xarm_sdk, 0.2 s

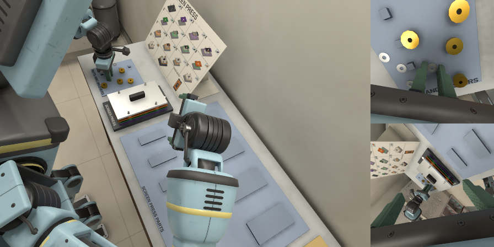R 458 -225 1101, 19 66 -73, -60 -51 -62, 110. L 440 239 858, 0 0 -100, -63 -78 0, 19. Base. Camera 219 -501 1631, 39 39 -83, 81 -58 10
right.set_servo_cartesian([458.0, -225.2, 1100.6, -139.9, 17.4, -36.0])
right.set_gripper_position(847)
left.set_servo_cartesian([439.9, 238.5, 857.9, -180.0, 0.0, -38.8])
left.set_gripper_position(148)
base.move(0.0, 0.0, 0.0)

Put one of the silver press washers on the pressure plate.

right.set_servo_cartesian([458.3, -225.2, 1100.9, -139.9, 17.4, -36.0])
left.set_servo_cartesian([439.9, 238.8, 856.0, -180.0, -0.1, -38.8])
left.set_gripper_position(105)
base.move(-0.2, 0.1, 0.0)
